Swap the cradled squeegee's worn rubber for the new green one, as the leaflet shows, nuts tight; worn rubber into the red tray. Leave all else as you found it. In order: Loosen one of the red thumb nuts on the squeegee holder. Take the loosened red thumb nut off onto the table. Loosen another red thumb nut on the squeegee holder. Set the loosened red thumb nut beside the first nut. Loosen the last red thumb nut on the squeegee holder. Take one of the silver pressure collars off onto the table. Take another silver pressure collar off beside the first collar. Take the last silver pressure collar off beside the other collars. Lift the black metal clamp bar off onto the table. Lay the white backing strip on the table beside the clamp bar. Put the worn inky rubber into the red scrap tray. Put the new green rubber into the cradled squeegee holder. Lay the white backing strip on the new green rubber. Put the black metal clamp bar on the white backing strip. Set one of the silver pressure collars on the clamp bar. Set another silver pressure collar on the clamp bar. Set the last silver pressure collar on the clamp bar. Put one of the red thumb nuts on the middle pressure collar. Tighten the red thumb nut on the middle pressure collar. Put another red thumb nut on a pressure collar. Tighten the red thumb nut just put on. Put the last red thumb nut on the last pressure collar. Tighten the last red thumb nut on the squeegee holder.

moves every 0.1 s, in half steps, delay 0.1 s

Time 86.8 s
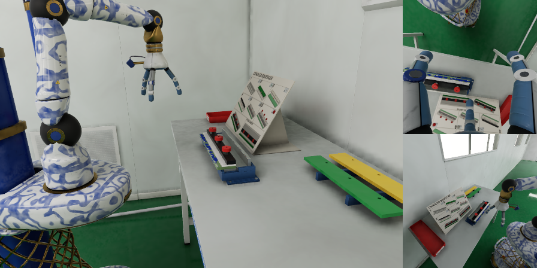C518 R453545516500600500513500599142t500418647i571541647m429541647e395477460

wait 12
Re500490500
Re503482501
R500502500e503476501
Re503474501
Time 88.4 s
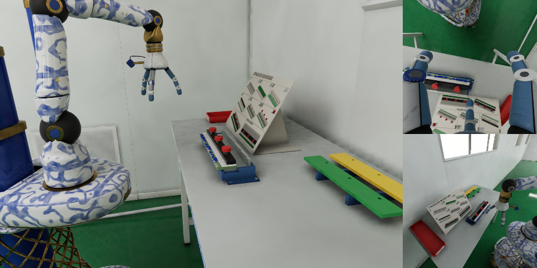C518 R453546516500600500513500599142t500418647i571541647m429541647e395474460

Re504472501
Re504468501
Re506464500
Re507460502
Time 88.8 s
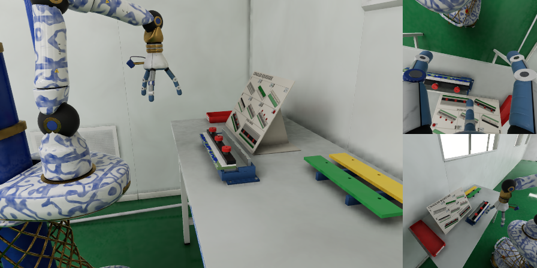C518 R453546516499600500513500599142t500418647i571541647m429541647e396467461

Re510460503
R498500501e510460503
Re511460502
Re513460502
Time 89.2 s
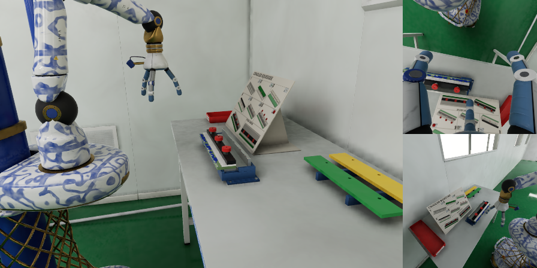C518 R453546516499600500513500599142t500418647i571541647m429541647e399459461

Re514460504
Re514460504
Re517460505
Re518460504
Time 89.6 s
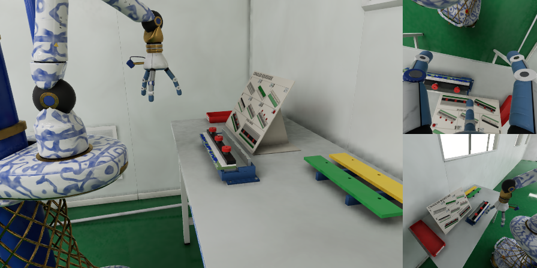C518 R453546516499600500513500599142t500418647i571541647m429541647e402450462

Re518460504
Re519462506
R498498501e519464506
Re517470505
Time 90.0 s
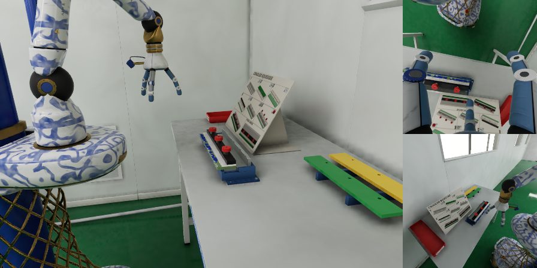C518 R453546516500600500513500599142t500418647i571541647m429541647e407442463

Re514476504
Re511482502
hold
R500496500e504490501
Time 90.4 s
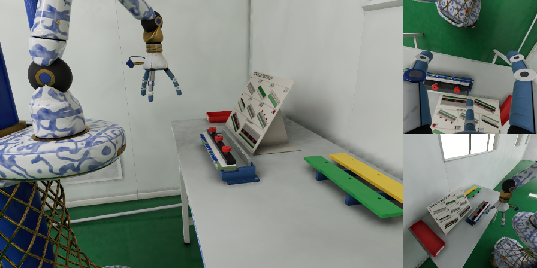C518 R453546516500600500513500599142t500418647i571541647m429541647e409439464

hold
hold
hold
hold
hold
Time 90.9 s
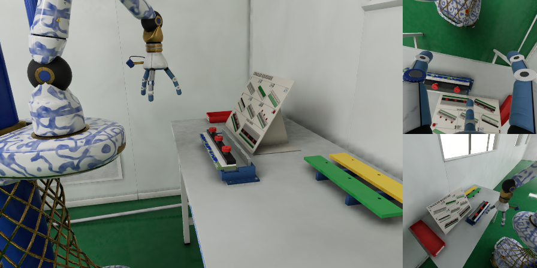C518 R453545516500600500513500599142t500418647i571541647m429541647e410438464

B504497504
B512493512
B522488521
B530483529
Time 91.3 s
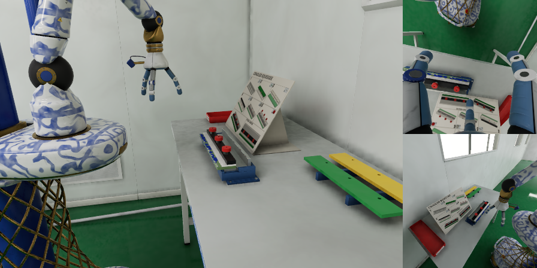C518 R455545515500600500510500600142t500418647i571541647m429541647e414438462

B536479536
B541477541
B544475544
B546475545
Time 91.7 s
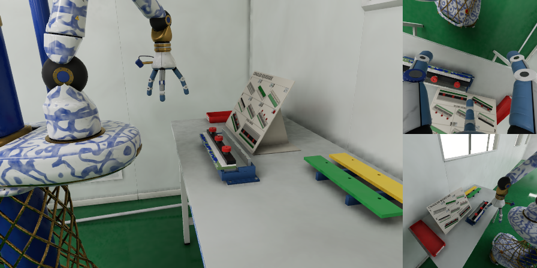C518 R464545513500600500498500600142t500418647i571541647m429541647e429438455

B546475544
B543476542
R500500500 B539478538
B533481532
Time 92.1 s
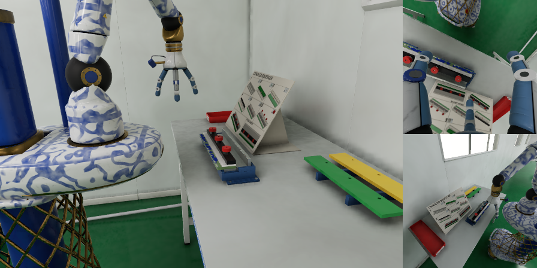C518 R473545511500600500486500599142t500418647i571541647m429541647e445438450

B525485525
B516490517
B507496508
hold
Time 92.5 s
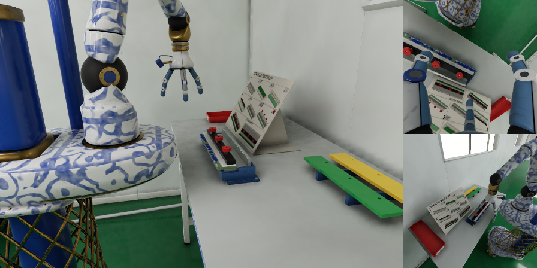C518 R477545511500600500481500598142t500418647i571541647m429541647e452438448

hold
hold
hold
R500500500
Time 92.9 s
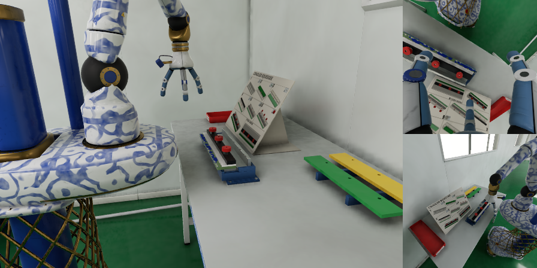C518 R477545511500600500481500598142t500418647i571541647m429541647e452438448

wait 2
R507502489500510500500t500505500i496498500m504498500
R515506478500526500500t500510500i491495500m509495500
R529510462500552500500t500511500i490494500m510494500
R540512450500576500500t500509500i491495500m509495500
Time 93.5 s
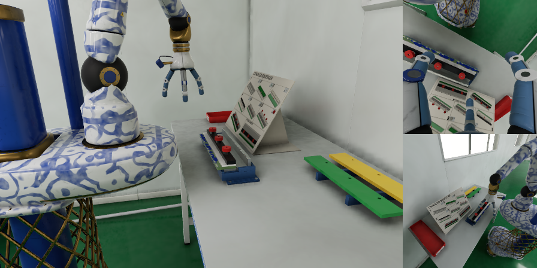C518 R479546508500600500494500600132t500426647i564537647m436537647e452437447

R540514446500592500500t500507500i491495500m509495500
R538514446500596500500t500505500i491495500m509495500
R536512451499598498500t500505500i491495500m509495500
R535512454499598498500t500506500i491495500m509494500
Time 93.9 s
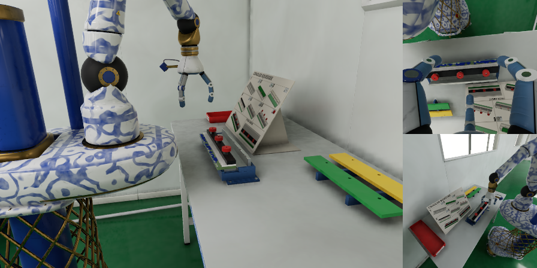C518 R487549497499600500557500582108t500435647i553531647m447531647e451437444

R532512457500598500500t500508500i491494500m509494500
R532510457500598500500t500508500i491494500m510494500
R530510458498598501500t500508500i490494497m510495497
R530510460498598501500t500508500i490494493m510494492
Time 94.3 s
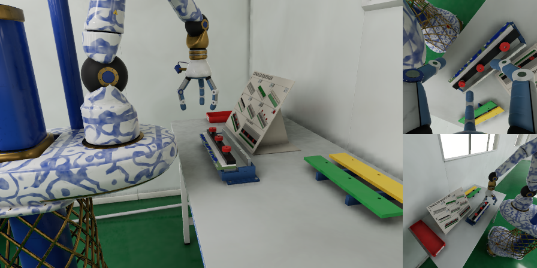C518 R494552488500600501597500523085t500445647i542524647m459524647e452437443

R530510460499598498500t500508500i490494489m510494489
R530510460499598498500t500509498i493496491
R528512460499598498500t500511493i496498494m504498494
R530514460500598500500t500512489i497499496m503499496
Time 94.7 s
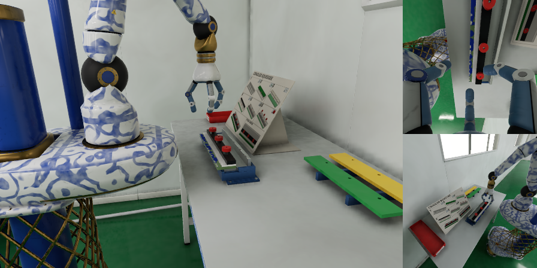C518 R501554479500600500588500453059t500456646i530517636m470517636e454437442

R530516458500598500500t500511490i500500499m500500499
R530520458499598498500t500513496i489494494m511494494
R530526458499598498500t500497502i500500499m500500499
R530536460499596498500t500497499
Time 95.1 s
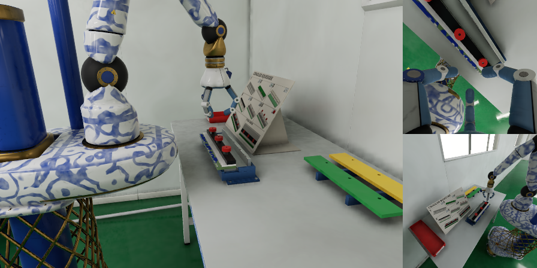C518 R507558470500600501534501406039t500471636i523514631m477514631e458438443

R526548465500594500500t500498497
R520556472500588500500i502501501m498501501
R513550483497564499500t500501497
R506534492497538499500
